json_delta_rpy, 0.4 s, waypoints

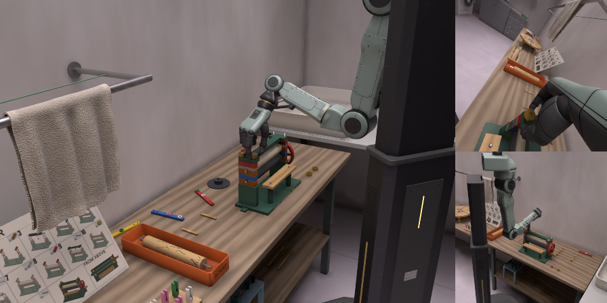R 333 320 242, 0 0 -100, -38 93 0, 22, tips 19 28 149, 20 86 151, 8 53 86, -13 49 79. Base. Camera -1041 852 866, 88 -27 -39, -31 -95 -3

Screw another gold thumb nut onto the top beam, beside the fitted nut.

{"arm": {"position": {"x": 24.7, "y": -27.7, "z": -0.5}, "rotation": {"roll": 0.0, "pitch": -0.5, "yaw": 0.0}, "grip": 0.17, "thumb": {"thumb_x": -0.5, "thumb_y": -0.3, "thumb_z": 0.0}, "index": {"index_x": -0.7, "index_y": -5.4, "index_z": -1.6}, "middle": {"middle_x": -1.0, "middle_y": 0.0, "middle_z": 2.3}, "ring": {"ring_x": 0.0, "ring_y": 0.2, "ring_z": -0.5}}}
